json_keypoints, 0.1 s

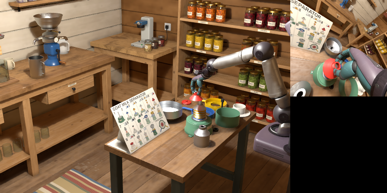R 627 -18 300, 0 0 -100, 96 -28 0, 23, tips 15 28 124, 24 65 125, 6 66 125, -10 43 56, -22 42 51. Base. Camera -548 1798 1178, 61 -69 -39, -75 -66 0
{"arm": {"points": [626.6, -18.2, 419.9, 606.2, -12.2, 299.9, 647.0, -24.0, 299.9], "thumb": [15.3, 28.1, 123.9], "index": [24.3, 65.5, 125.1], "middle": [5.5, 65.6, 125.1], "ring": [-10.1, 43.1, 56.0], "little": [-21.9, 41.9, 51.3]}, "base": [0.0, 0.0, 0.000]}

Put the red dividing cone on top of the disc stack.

{"arm": {"points": [632.9, -69.5, 414.1, 619.7, -64.8, 294.1, 645.7, -74.0, 294.0], "thumb": [16.2, 43.2, 119.7], "index": [23.0, 57.7, 123.0], "middle": [5.5, 57.7, 122.3], "ring": [-10.2, 43.3, 55.7], "little": [-21.3, 41.0, 51.8]}}
